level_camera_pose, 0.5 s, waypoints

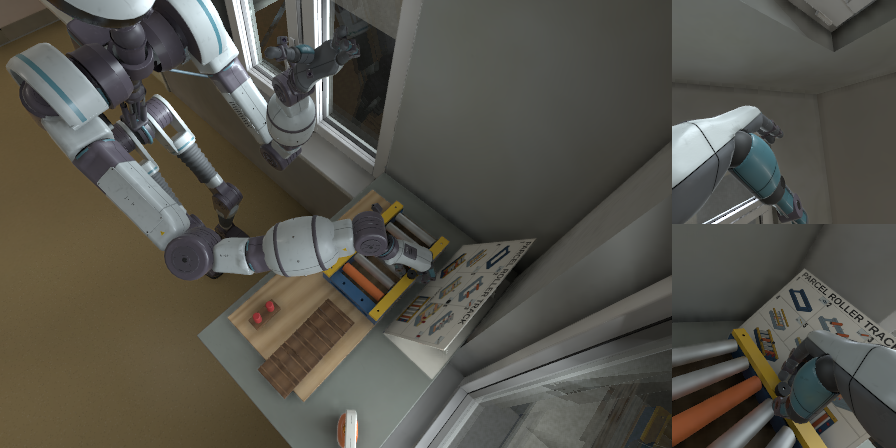R 238 1046 434, 10 99 -3, 97 -11 -23, 29, tips 21 33 153, 30 83 155, 5 82 155. L -42 488 659, -27 -73 -63, -95 30 5, 119, tips 21 14 152, 30 -130 154, 6 -130 154. Base. Camera 1937, 2 87 49, 100 -2 0
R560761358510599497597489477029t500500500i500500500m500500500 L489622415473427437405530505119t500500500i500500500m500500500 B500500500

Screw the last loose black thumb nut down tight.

R560761358510599497597489477002t501519496i500484497m501488497
